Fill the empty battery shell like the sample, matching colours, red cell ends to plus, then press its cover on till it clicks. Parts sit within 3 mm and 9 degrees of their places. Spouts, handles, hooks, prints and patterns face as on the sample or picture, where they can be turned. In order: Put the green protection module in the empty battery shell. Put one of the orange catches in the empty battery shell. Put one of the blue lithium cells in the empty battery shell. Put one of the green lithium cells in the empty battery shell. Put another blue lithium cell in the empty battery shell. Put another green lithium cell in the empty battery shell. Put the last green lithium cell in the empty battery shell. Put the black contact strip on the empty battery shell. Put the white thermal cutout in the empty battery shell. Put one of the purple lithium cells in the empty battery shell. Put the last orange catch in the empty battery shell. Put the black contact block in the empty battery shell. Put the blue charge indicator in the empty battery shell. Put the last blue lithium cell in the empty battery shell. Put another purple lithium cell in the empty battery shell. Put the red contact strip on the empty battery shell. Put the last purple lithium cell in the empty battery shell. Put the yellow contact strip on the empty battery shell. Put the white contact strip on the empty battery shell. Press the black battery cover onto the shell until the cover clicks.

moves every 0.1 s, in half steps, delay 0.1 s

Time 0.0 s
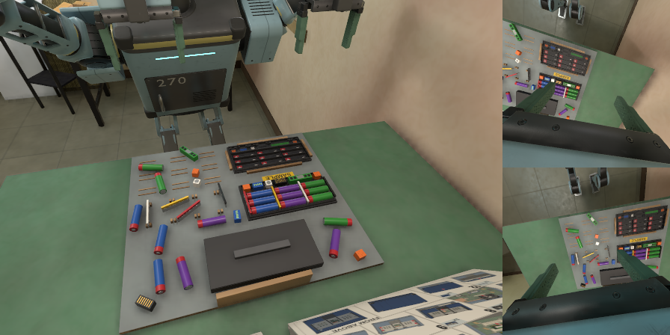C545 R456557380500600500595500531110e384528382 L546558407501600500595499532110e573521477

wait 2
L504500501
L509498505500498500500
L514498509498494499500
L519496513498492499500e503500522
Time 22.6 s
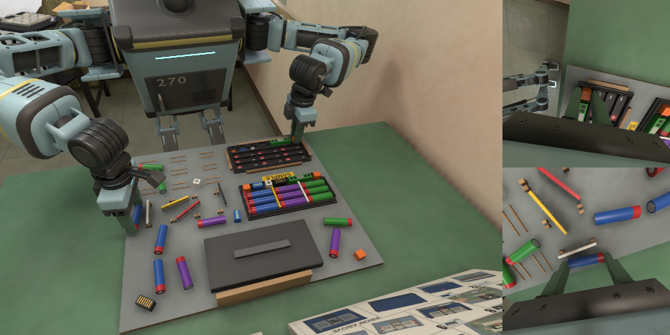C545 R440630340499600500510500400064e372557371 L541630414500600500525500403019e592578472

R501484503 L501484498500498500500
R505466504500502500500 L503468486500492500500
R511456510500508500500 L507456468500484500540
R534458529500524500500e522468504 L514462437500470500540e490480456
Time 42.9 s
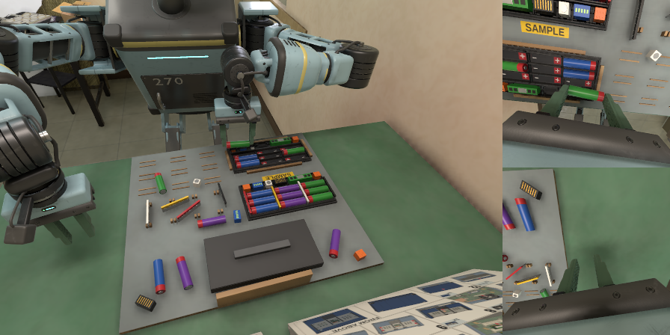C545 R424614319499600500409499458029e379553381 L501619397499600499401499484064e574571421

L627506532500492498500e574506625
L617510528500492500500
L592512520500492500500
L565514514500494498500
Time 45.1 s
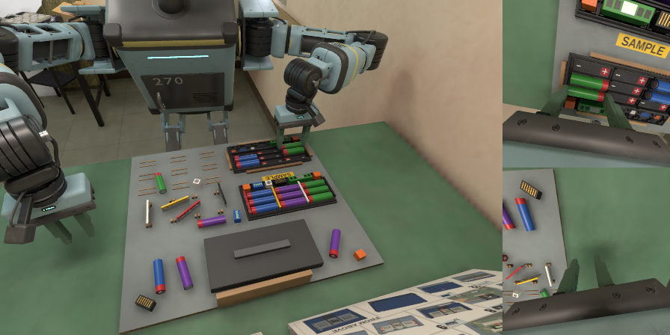C545 R424614319499600500409499458029e379553381 L537629406500600500403500475064e594576458

hold
L500502500500500500505
hold
hold
hold
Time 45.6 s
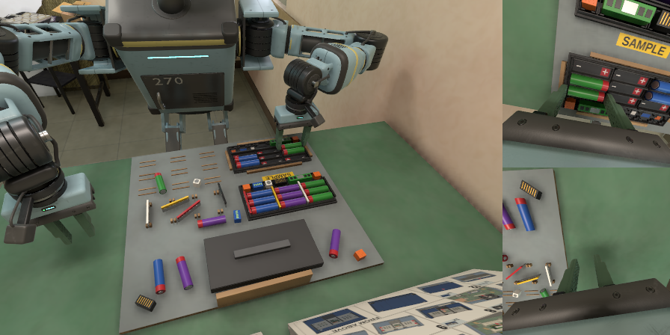C545 R424614319499600500409499458029e379553381 L537629406500600500403500475069e594577458

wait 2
L500492500
L496484499500498500500
L483468493500492500500
L466458487500482500506
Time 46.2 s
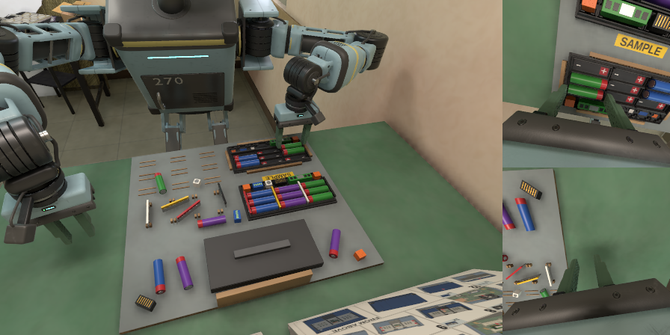C545 R424614319499600500409499458029e379553381 L536627406500600500404500474069e594576457

L436462470500462500500e474480421
L405476459500446500500e456482390
L382488449500436500500e435482371
L375496446500430500500
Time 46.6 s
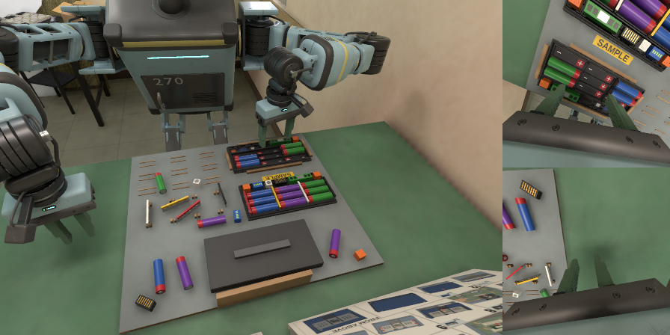C545 R424614319499600500409499458029e379553381 L520620399500600500416500446075e588573442

L371500446500428500500
L371500446500426502500
L371500446498426502500e393490407
L371500444498426500500e383486417
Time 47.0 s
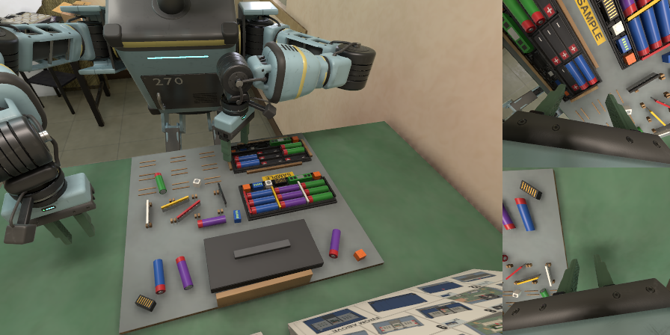C545 R424614319499600500409499458029e379553381 L493620387500600500456500410075e569571415

L371500444498428500500e376488428
L371502446500428502500e375492442
L377506447500430502500e379494457
L386510450498434502500
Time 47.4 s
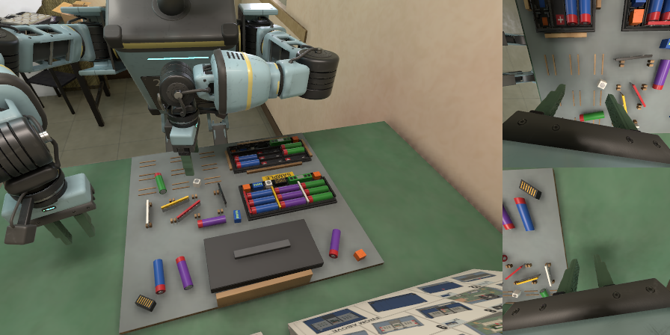C545 R424614319499600500409499458029e379554381 L465620376500600500507500400075e542568399

L409518462498448502500
L438520472498464502500
L468512483498480500500
L489506492500492500500
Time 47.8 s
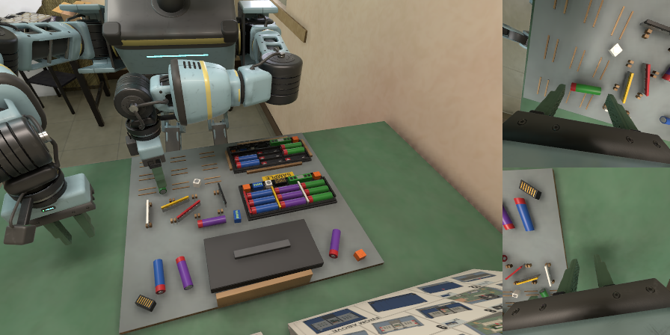C545 R424614318499600500409499458029e379553381 L448623368501600499540499408075e522569395

hold
hold
hold
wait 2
L502510502500498502500
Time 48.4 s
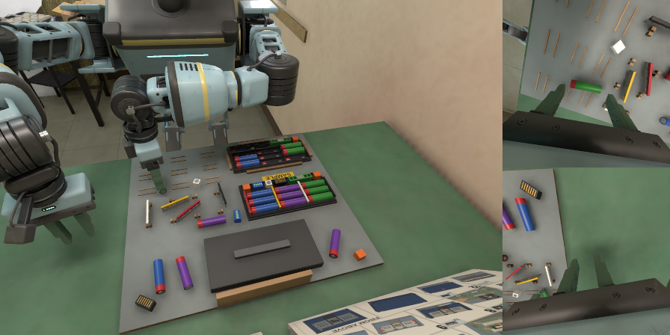C545 R424614319499600500409499457029e379553381 L447624368500600500542499409075e520570394

L503522505
L504526503
L502524500
L500516500
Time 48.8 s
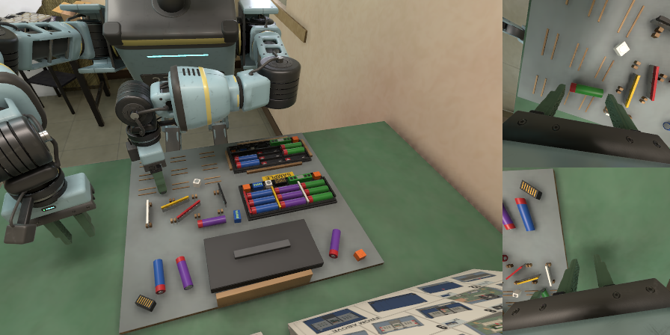C545 R424614319499600500409499458029e379553381 L448627368500600499542500409075e521572394

L500510500
hold
L500502500
L500500500500500500487
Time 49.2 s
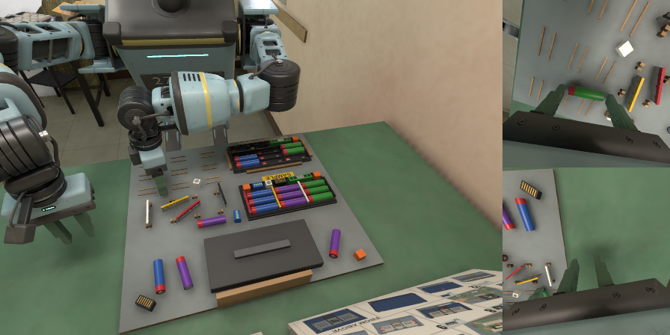C545 R424614319499600500409499458029e379553381 L448630368500600500542500409075e521573394

hold
hold
hold
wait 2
L500494500
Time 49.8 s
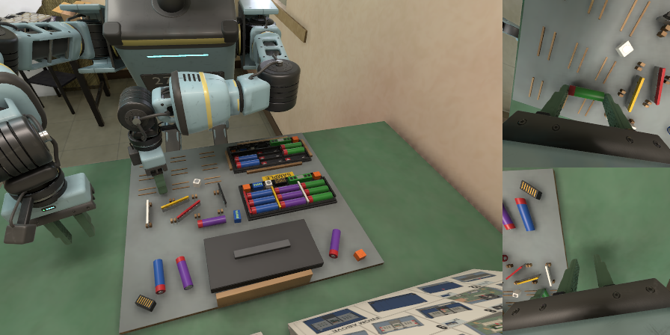C545 R424614319499600500409499458029e379553381 L448630368500600500542500409064e521573394

L500484500
L504466501500498500500
L516454504500494500500e516472502
L543458513500482500500e542472506
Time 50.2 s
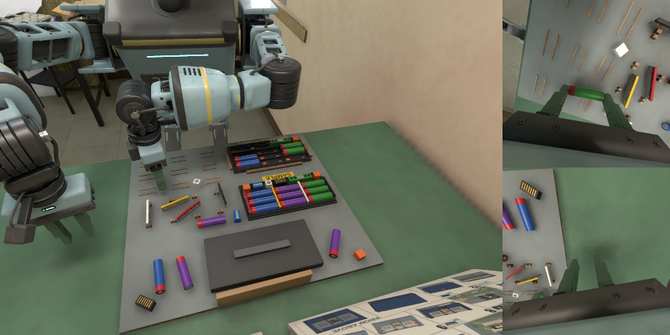C545 R424614318499600500409499458029e379553381 L449625369500600500544500410064e521572394

L574470521500468500500e573480513
L607482531500454500500e607488527
L630494538500444500500e627492542
L640498540500440500500
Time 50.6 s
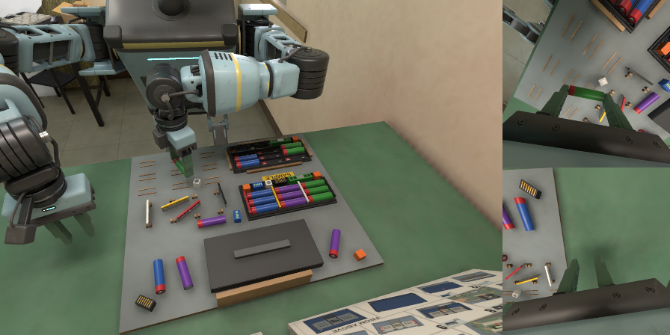C545 R424614319499600500409499457029e379554381 L466619374500600499566499425064e536567398

L643504542502438500500
L644502540502438500500
L644500540502438500500e615504593
L643500542502438498500e609500606
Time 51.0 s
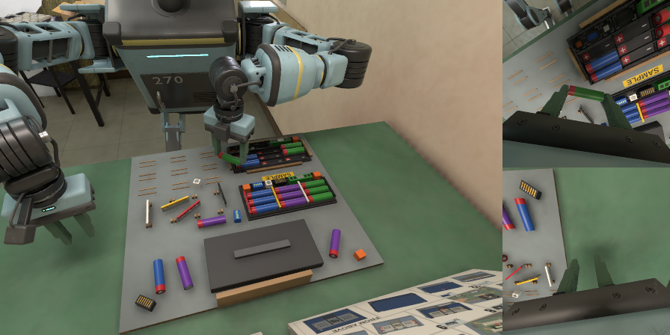C545 R424614318499600500409499458029e379553381 L497619382499600499592500461064e564568412

L643500542502438498500e594504612
L638504540502440500500e581510618
L630510538502444500500e567514616
L603514530500456498500
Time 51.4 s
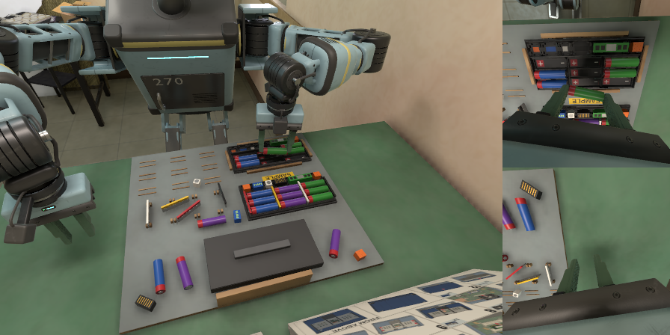C545 R424614319499600500409499458029e379553381 L526620391499600500600501505064e585569436

L570516521500470498500
L535512509500484498500
L514506502
hold
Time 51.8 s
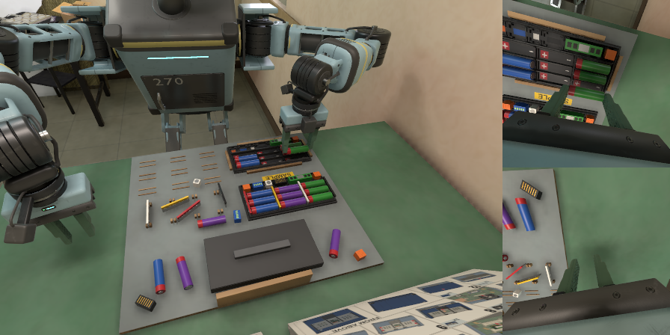C545 R424614319499600500409499458029e379553381 L539623395500600500597500525064e592572451

hold
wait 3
L500504502
L501508504
L501514504
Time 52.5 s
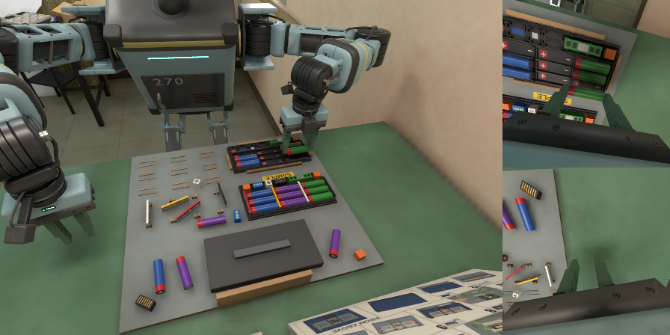C545 R424614319499600500409499458029e379553381 L539623395501600500597499524064e592572451

L500518502
L500520500502498502500
L500518500
L500514500500500500500
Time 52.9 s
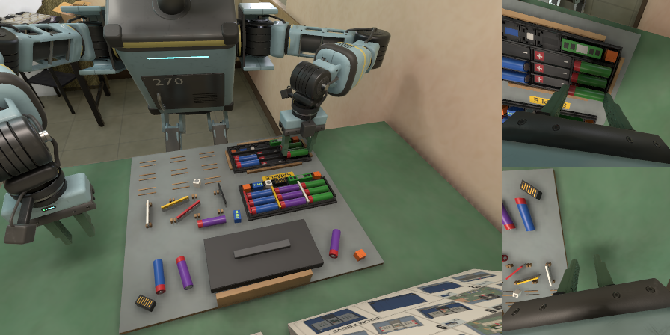C545 R424614319499600500409499458029e379553381 L539627395500600500597500525064e592573452

L500510500
L500506500
L500504500
hold
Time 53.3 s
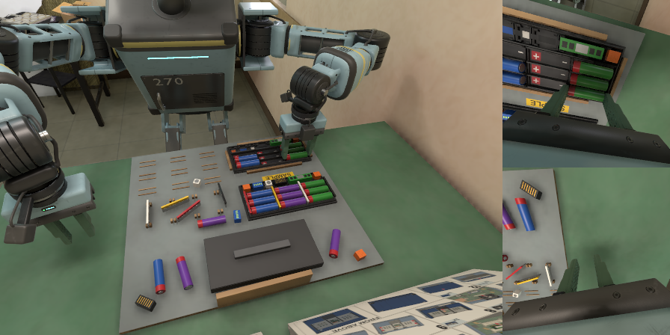C545 R424614319499600500409499458029e379553381 L540629395500600500597500525064e592574452

hold
L500500500500500500505
hold
hold
hold
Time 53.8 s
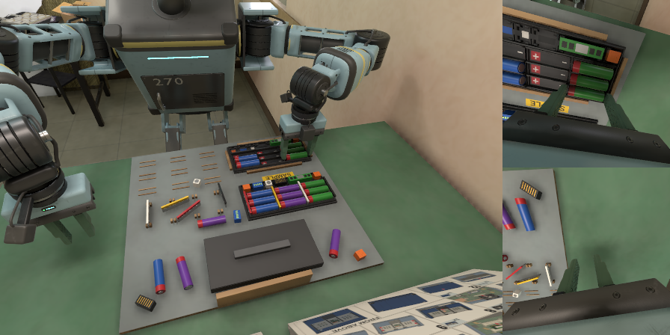C545 R424614319499600500409499458029e379553381 L540629395500600500597500525069e592574452

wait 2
L500494500
L498484498500502500500
L487468490500510500500
L471458479500524500509
L443462461500546500500e472478433
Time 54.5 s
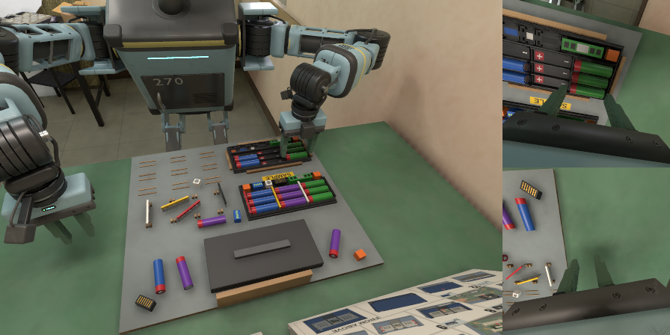C545 R424614319499600500409499458029e379553381 L539626395500600500598500522069e592573450

L420476441500566500500e452478404
L402490428500580500500e436486389
L397498423500586500500e424494389
L395498423500588500500e419496398
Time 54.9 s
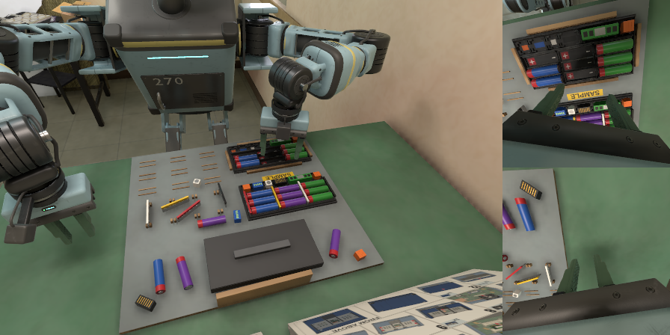C545 R424614319499600500409499458029e379553381 L523620383500600500597500478078e583569432

L395500423498588500500e411498407
L396508425498586500500e406502417
L404512428498580502500e406504429
L426518444500562502500
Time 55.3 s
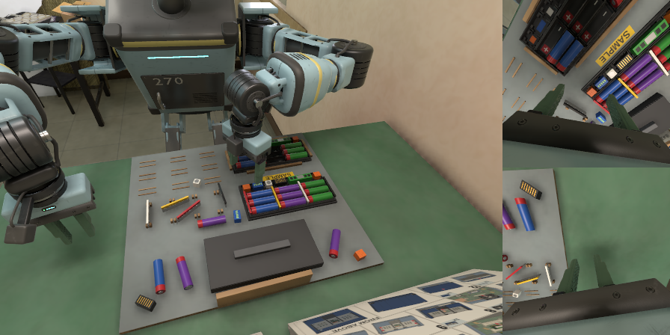C545 R424614319499600500409499458029e379553381 L500620367501600500564500423078e563569411

L449520462498542500500
L475514480498522500500
L491506493498510500500
hold
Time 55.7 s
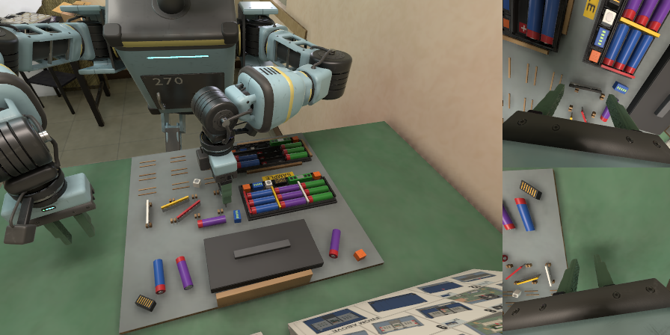C545 R424614319499600500409499458029e379553381 L488624358501600500534500406078e551570403

hold
hold
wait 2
L502508502500498502500
L503518505500496502500
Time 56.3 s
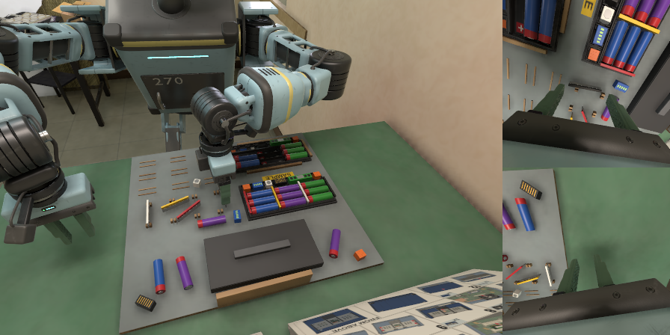C545 R424614319499600500409499458029e379553381 L488624358501600499533499406078e551570403

L504522503
L502520500
L500514500
L500508500
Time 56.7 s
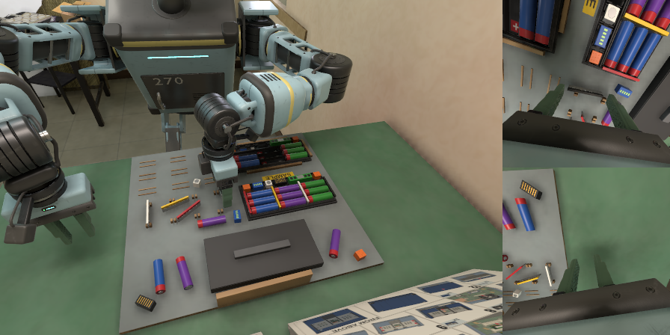C545 R424614319499600500409499458029e379553381 L489628358500600499535499406078e552573404

L500504500
hold
L500500500500500500486
hold
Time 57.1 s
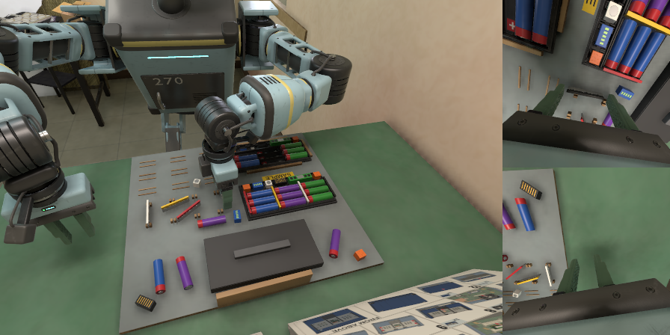C545 R424614319499600500409499458029e379553381 L489629359500600499535499406078e552573404

hold
hold
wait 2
L498494500
L500484502
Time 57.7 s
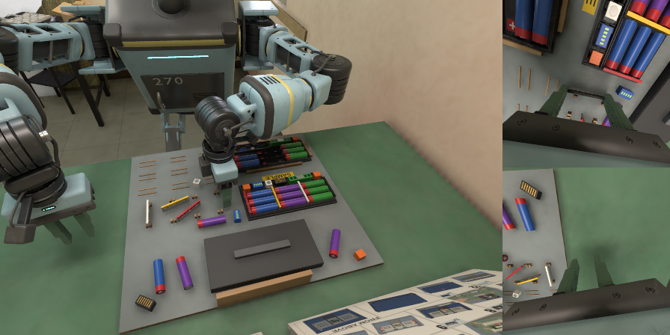C545 R424614319499600500409499458029e379553381 L489629359500600499535499406067e552573404

L503468505
L511456508
L533458523502502500500
L556468543502504500500e557478537
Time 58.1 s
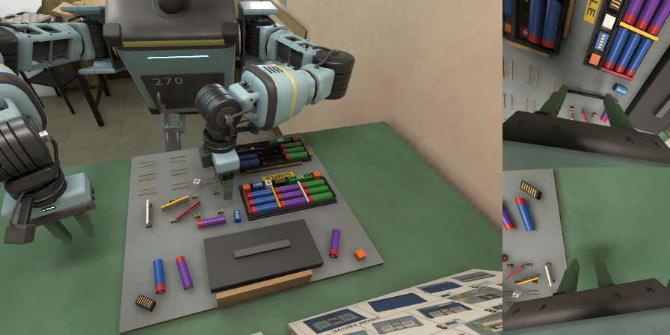C545 R424614319499600500409499458029e379553381 L490622360500600499534499406067e553571404

L582484561500504500500
L598494574500504498500
L607502581502506498500
L609500582502506500500
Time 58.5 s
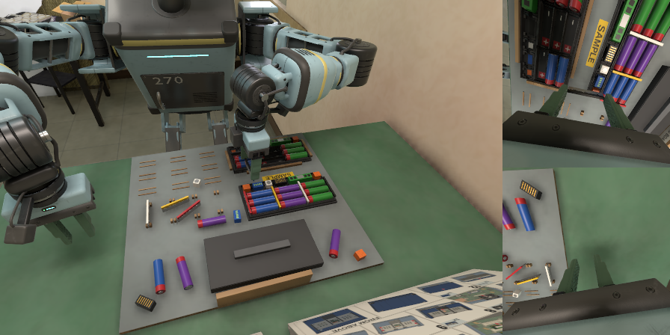C545 R424614319499600500409499458029e379553381 L508618373500600499531499405067e569569416

L609500582502506500500
L608502584502506498500e573504617
L605506581502506498500e560506621
L598510574e550512621
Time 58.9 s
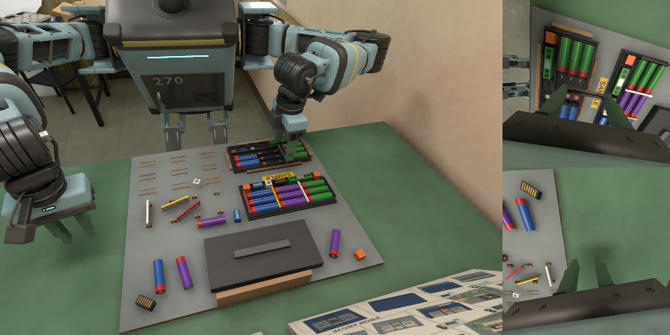C545 R424614319499600500409499458029e379553381 L531619391500600500527500404067e587571439

L578512557500504500500
L553516539
L527510520
L509504507
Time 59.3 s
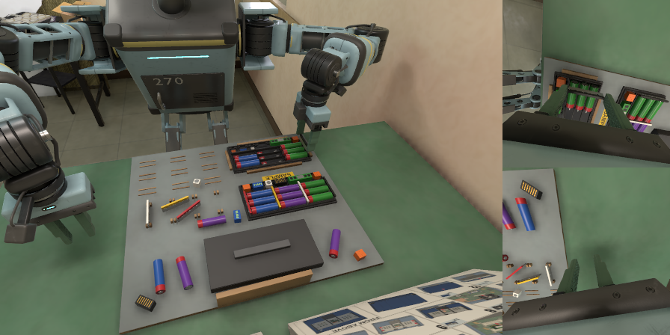C545 R424614319499600500409499458029e379553381 L546621402500600500525500403067e595573461

L502502500
hold
L500500500
hold
hold
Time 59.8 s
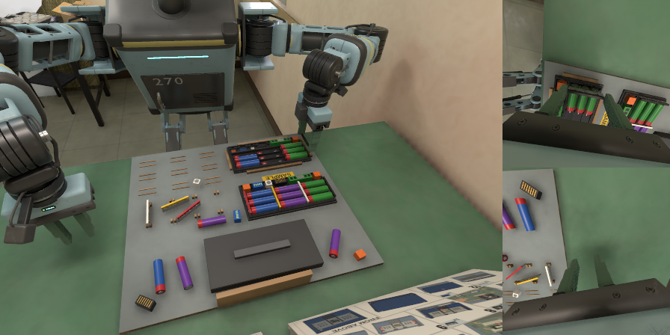C545 R424614319499600500409499458029e379553381 L547622402500600500525500403067e595573462

L502504502
L504508503
L504514503
L502518502
L500520500
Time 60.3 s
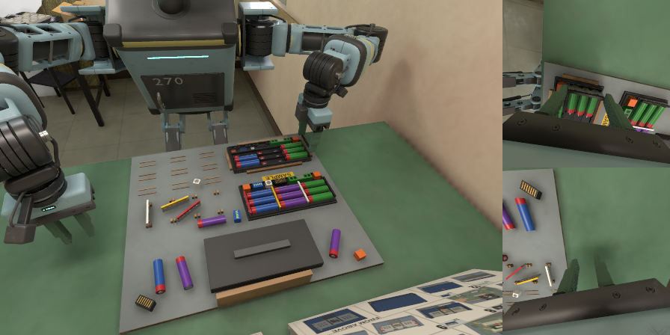C545 R424614319499600500409499458029e379553381 L547623403500600500525500403067e595574463

L500518500
L500516500
L500514500
L500512500500500498500
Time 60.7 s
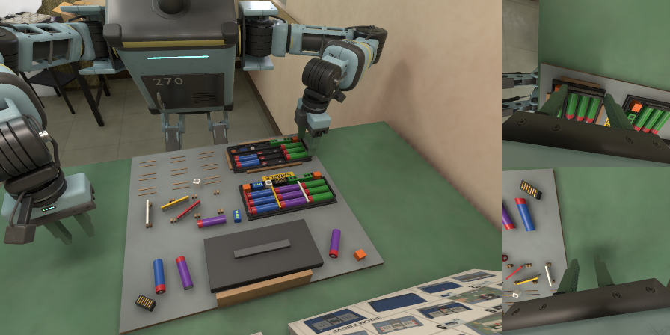C545 R424614319499600500409499458029e379553381 L547627403500600500525500403067e595575463

L500510500
hold
L502510500
L502506500
L500502500
hold
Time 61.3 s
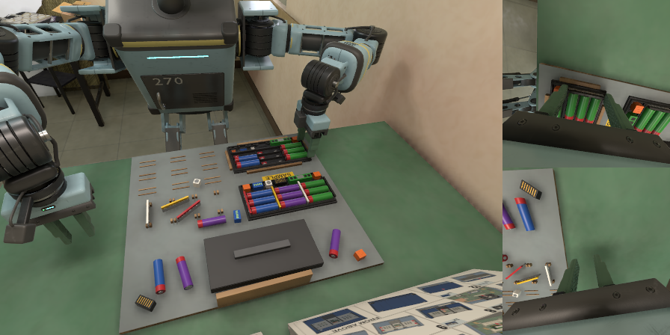C545 R424614319499600500409499458029e379553381 L547628403501600500525500403067e595575463

hold
hold
L500502500500500500510
L500502500500500500505
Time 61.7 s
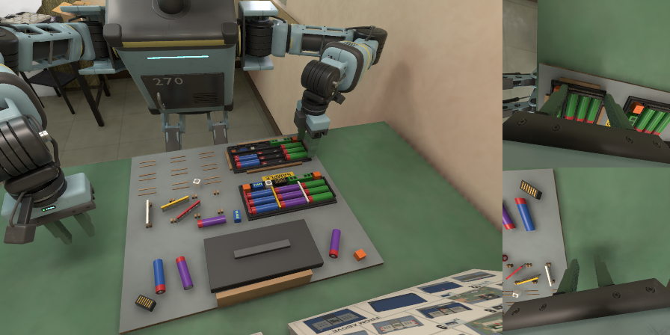C545 R424614319499600500409499458029e379553381 L547628403501600500525500403069e595575463

hold
hold
L502502498
hold
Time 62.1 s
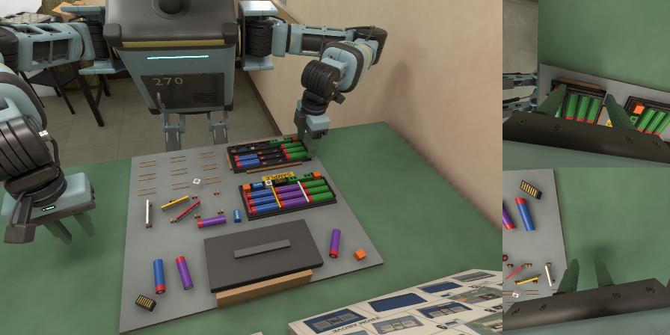C545 R424614319499600500409499458029e379553381 L547628403501600501525500403073e595575463

hold
hold
L500494500
L494486499498502500460
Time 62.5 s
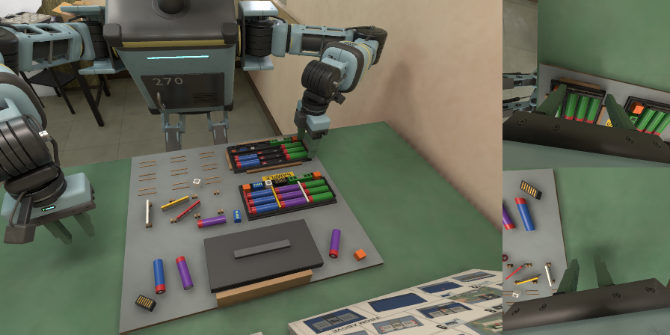C545 R424614319499600500409499458029e379553381 L547628403501600501525500403072e595575463

L475470494500512500460
L451460490500524500460
L413466485500542500471e480478422
L383482482500558500500
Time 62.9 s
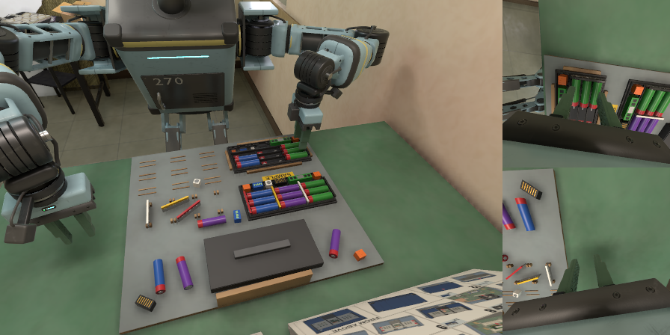C545 R424614319499600500409499458029e379553381 L540621402500600500513500401034e594574458

L364492479500566500500
L358498478500568500500e426486365
L356500478500570500500
L356502478500570502500
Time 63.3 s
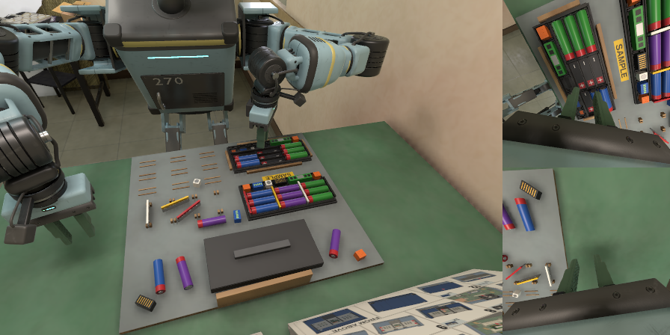C545 R424614318499600500409499458029e379553381 L511620397501600500464500407026e583570432

L354502477500570502500e388496390
L354500477500570502500e376496402
L354500477500572500500e367496415
L356500478500570500500e363502430
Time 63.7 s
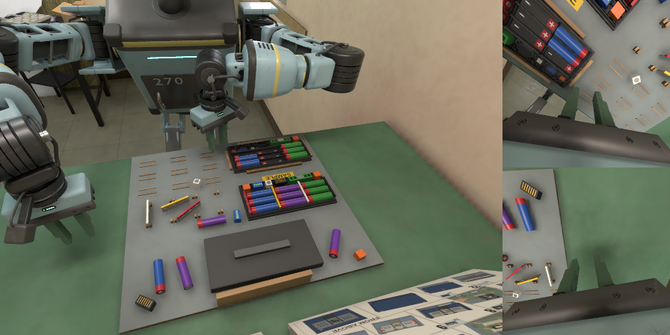C545 R424614319499600500409499458029e379553381 L480620393500600500422500437026e559569408

L356500476500570502500e365502447
L356500476500570502500e364502461
L360502476500568502500e362498475
L370502480500564502500
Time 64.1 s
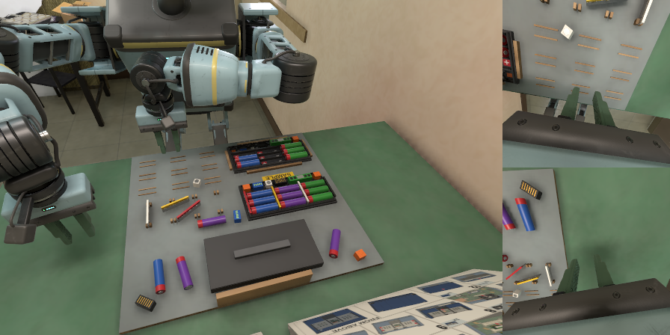C545 R424614319499600500409499458029e379553381 L449620388501600500401501484026e529569396

L398502482500550502500
L431502487500534502500
L465500491498518502500
hold
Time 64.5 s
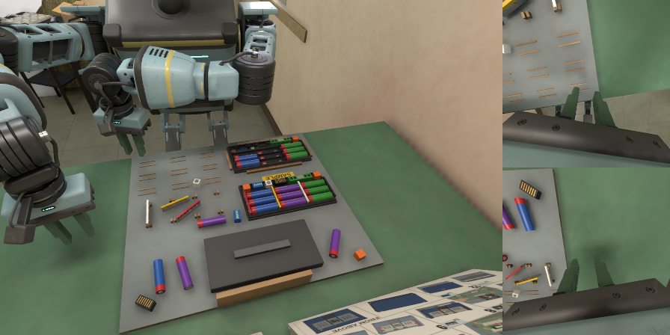C545 R424614319499600500409499458029e379553381 L429620385500600501402500518026e507569394

L498500498
L500500498
hold
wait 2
B501502500
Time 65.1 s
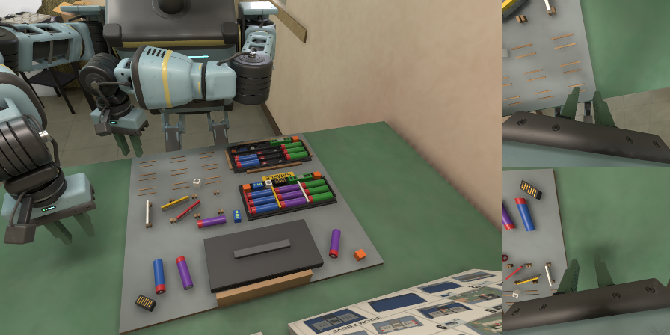C545 R424614319499600500409499458029e379553381 L429620385500600500402500519026e505569394

B503506500
B506512500
B510518500
B513524500
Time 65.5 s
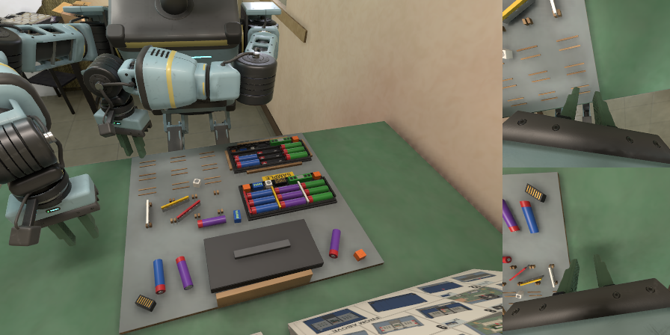C545 R427614317499600500409499458029e382553380 L432620383500600500402500518026e508570394

B516529500
B517533500
B518535500
B519536500
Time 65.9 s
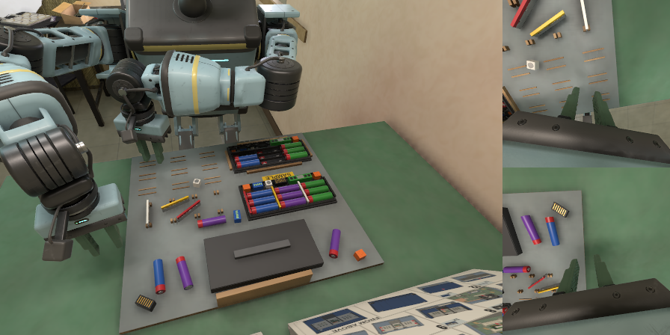C545 R441614312499600500409499458029e394553375 L446620378500600500402500518026e520569389

B519535500
B518533500
B516530500
B514527500
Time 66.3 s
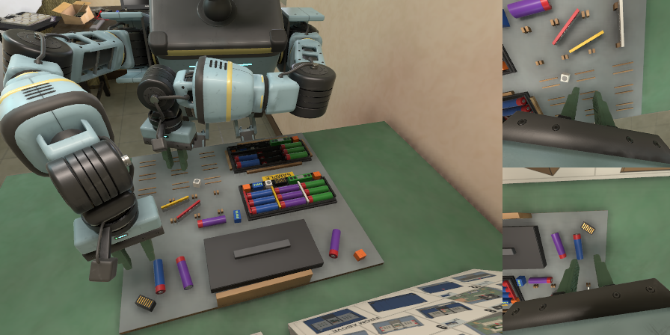C545 R457614306499600500409499458029e410553369 L462620372500600500402500518026e536570383

B511522500
B508516500
B505510500
hold
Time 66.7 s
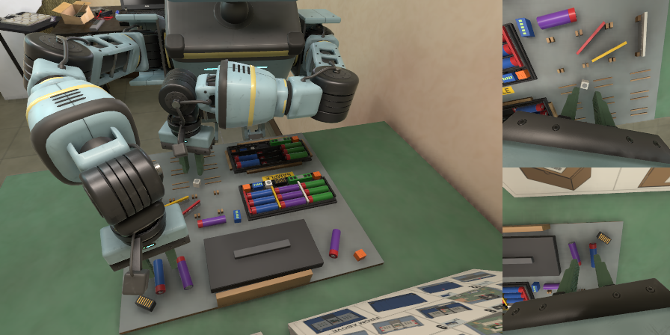C545 R467614303499600500409499457029e421553365 L471620369500600500402500518026e547570379

hold
hold
hold
hold
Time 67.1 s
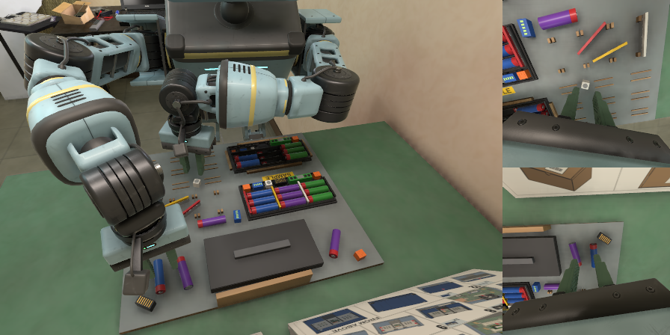C545 R466614303499600500409499458029e422553365 L471620369500600500402500518026e548570379

hold
hold
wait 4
L500510500
L502520498500502500500
